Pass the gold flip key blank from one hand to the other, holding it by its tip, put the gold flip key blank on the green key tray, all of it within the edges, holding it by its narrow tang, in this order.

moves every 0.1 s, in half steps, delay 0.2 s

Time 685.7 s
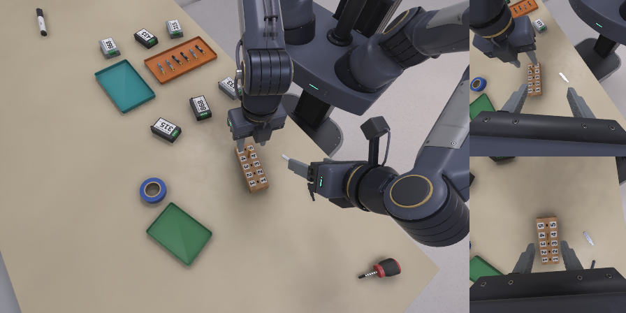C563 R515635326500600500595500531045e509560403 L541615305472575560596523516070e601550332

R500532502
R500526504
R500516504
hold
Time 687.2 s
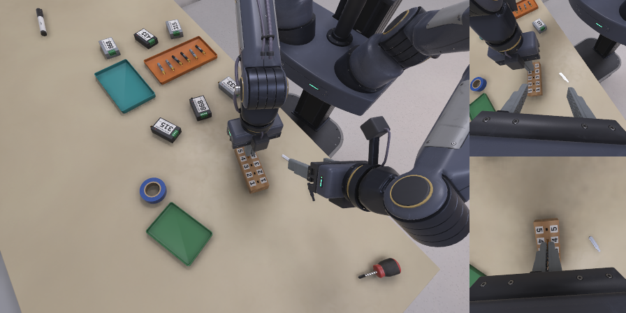C563 R515644326500600500595500531002e508563401 L541615305472575560596523516070e602550332

R500464502 L492502500506494500493
R500460502498504496500 L488504498508490500500
R500472502498510490500 L484506498510488500489
R500478500496518482500e476506510 L482508498512488500500
R504480498494524478500e470510514 L480510498512488500497
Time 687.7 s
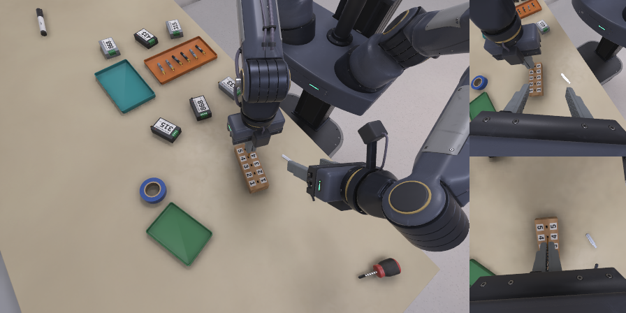C563 R515639326501600500595499530002e509561402 L539615305470573561595522520063e601551331

R502482498494526476500e470508516 L480510498512486500500
R502484498494526474500 L480508500512486500496
R500484496492526474500 L480508500512486500500
R500486494492526474500 L480508500510486500496
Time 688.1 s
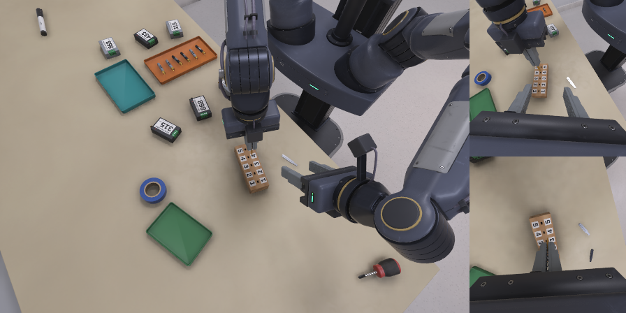C563 R516635326514599496598486516002e504562405 L535618304464568564593520531056e599555328

R500484494492526474500 L480508500512486500500
R498486494494526474500 L480508502512486502497
R496486494494526474500 L480510502512486502500
R496486492494526474500 L482508504512486500496
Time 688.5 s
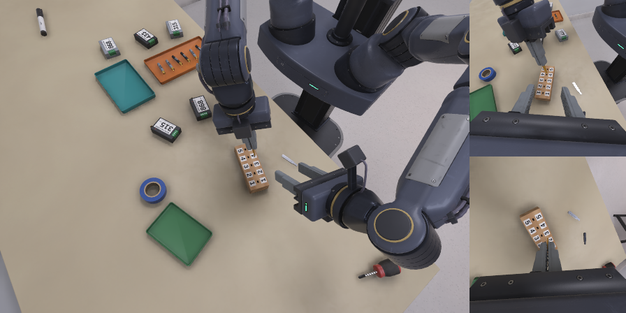C563 R516632324531594487595469499002e498562409 L531620303458562566590517541048e598558326

R494486492492528474500 L482510506512486500500
R492488490492526474500 L480508506510488500497
R492488492492526474500 L480508506510488500500
R492490490494526474500 L480508508512486500496
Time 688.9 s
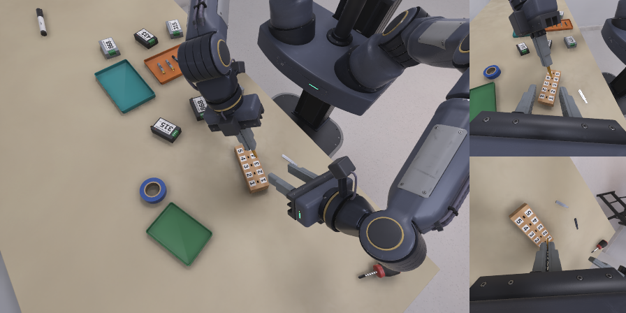C563 R515630322544587476586452483002e492564413 L527622303451556567585513551041e598560324

R492490490494526474500 L482508510512486500500
R492492490494526474500 L482508510512486500496
R490492490492528474500 L482508510512486500500
R490490490492526474500 L484506512512486500500
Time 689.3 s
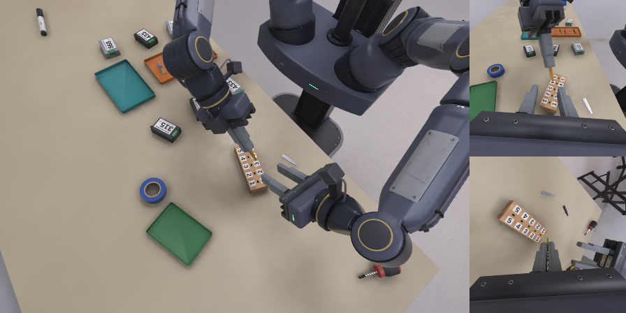C563 R513628319553577463571437471002e487566418 L523624304445551566580508560034e598561323

R490492490492524476500 L484506512510488500500
R490494492494522478500 L486504512510488500500
R492494494496518482500 L490504510508490500500
R494494496496514488500 L494500508506492500500
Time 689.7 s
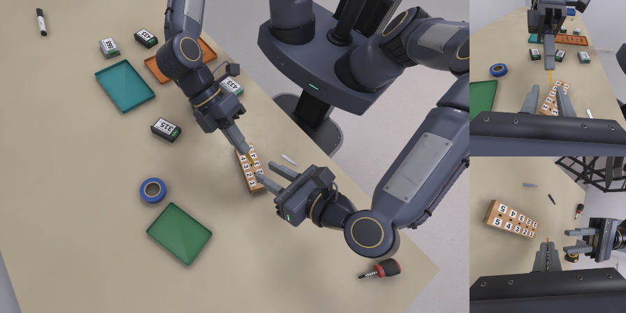C563 R511626317558564450552423462002e482569422 L519626306439545565574503567030e598562323

R500496498498506494500 L496500506
R500498502
R500498502500500500500
hold
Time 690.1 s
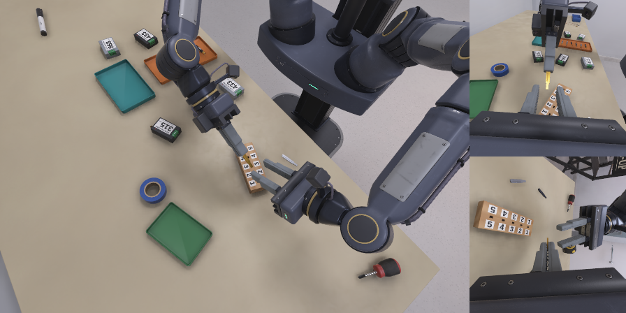C563 R510626315558558442541418459002e479570425 L518626307435542564570500571030e599562323

L500500504500500500494
L494504508
L488508516500502502487
L484510520
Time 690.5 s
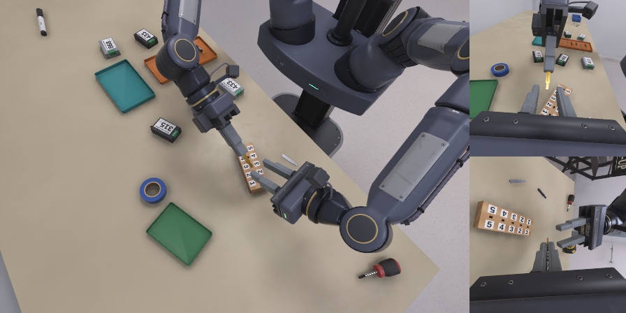C563 R510626315558558443541418459002e479570425 L517627307435542564570500571030e598562323

L484508518
L488506514
L492504510
hold
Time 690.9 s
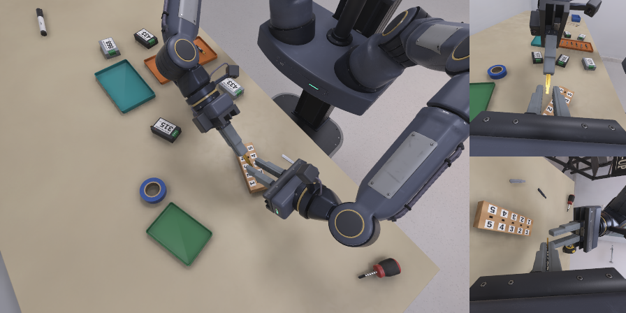C563 R510626315558558443541418459002e479570425 L514629310436542564571500571017e597563323

L500498504
L502498504500500500483
hold
L500498502
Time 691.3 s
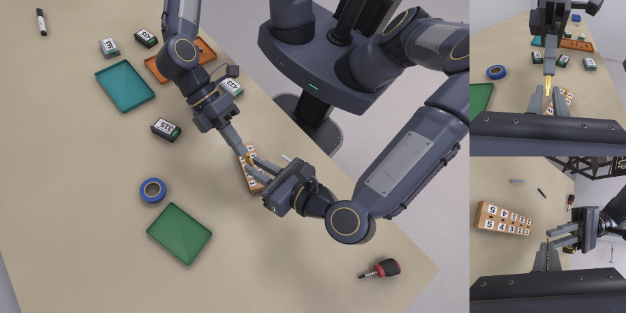C563 R510626315558558443541418459002e480570425 L513629311436542564571500571017e596563323

hold
hold
hold
hold
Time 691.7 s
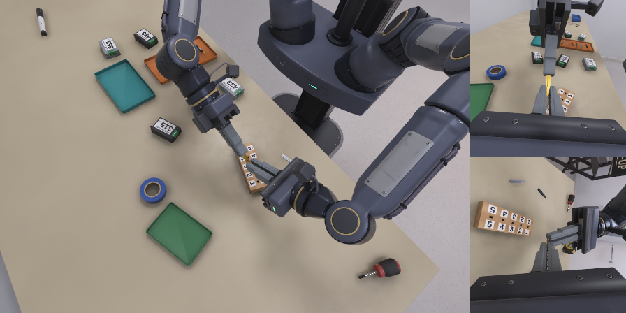C563 R510626315558558443541418459002e480570425 L513629311436542564571500571004e596563323

hold
R500498502500500500518
hold
hold
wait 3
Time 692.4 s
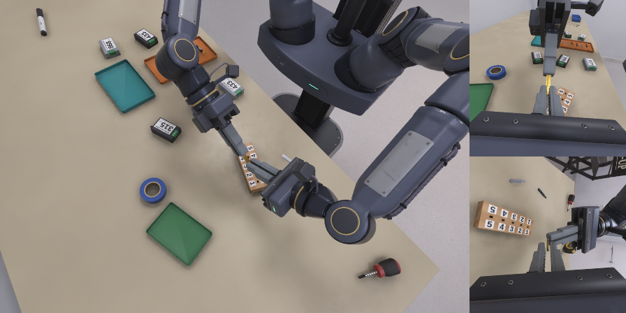C563 R509626315558558443541418459016e480570425 L513629311436542564571500571004e596563323

R496494508500500500510 L496498494498496498500
R486484518 L488500480498492494500
R472470532498500500510 L476502466496486490500
R462458542 L464508458494478484500
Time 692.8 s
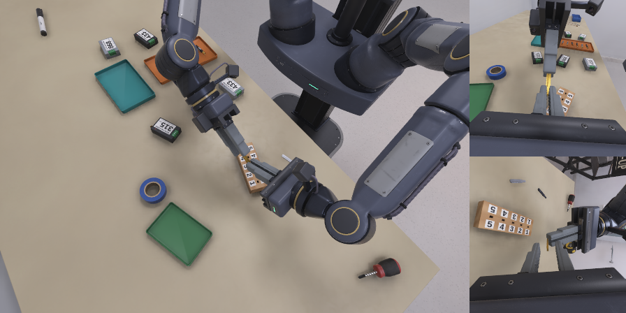C563 R509625316558558443541418459030e479570425 L513629311435542564570500571004e596563323

R454452550500500500510 L454508454492470480500
R456450550 L448510454490468478500
R462458544500500500510 L448512454490466478500
R470468532 L446516455490466478500
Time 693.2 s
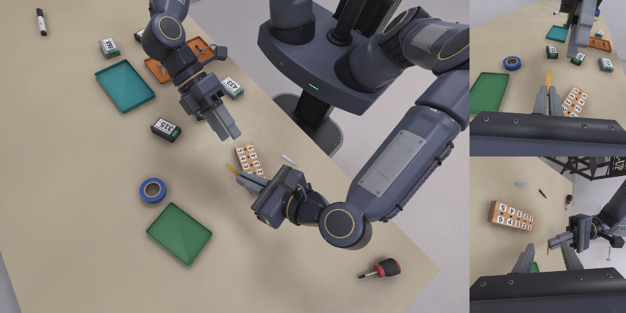C563 R502618323558557442541418460050e478566433 L506631302432551553559496580004e592563324

R482482520 L448516458490466478500
L448518460490468478500
R500496504 L448520460490466476500
L450524462490466476500
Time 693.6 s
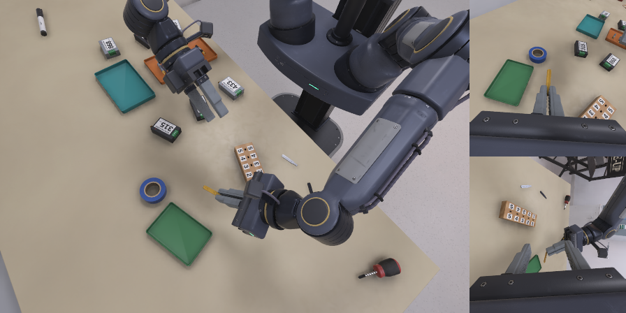C563 R495612330558557442541418460060e478563439 L496634293431565533539493592004e583564328

L452528464490466478500
L454534466490468478500
L460538470492468478500
L468542476492470480500
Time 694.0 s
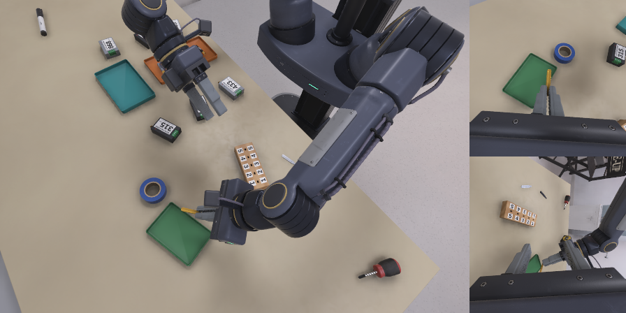C563 R495611330558557442541418460060e478562439 L485639285438577514515495599004e571568332

L480540484492476484500
L490534492494484490500
L498520496496492494500
hold
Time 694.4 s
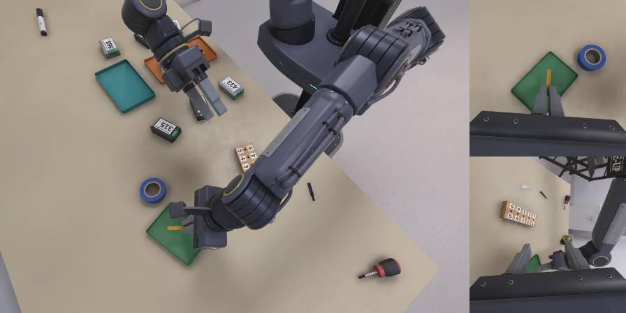C563 R495611330558557442541418460060e478562439 L478648279448586498495499600004e560578337

L502500502
hold
hold
hold
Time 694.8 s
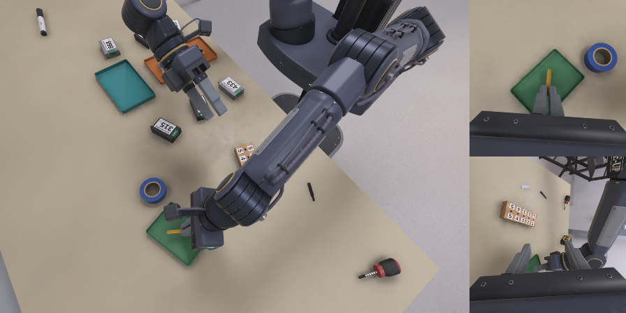C563 R495611330558557442541418460060e478562439 L478650279451587495491501600004e558579338

hold
R504498500 L504498500
hold
L504500500
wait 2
L502510502502498502500
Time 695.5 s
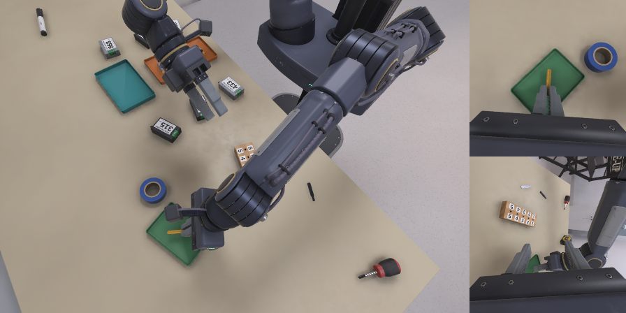C563 R495611330558557442541418460060e478562439 L478650278451587495491501600004e559579337

L502520502
L502522502
L502514502
L502506502
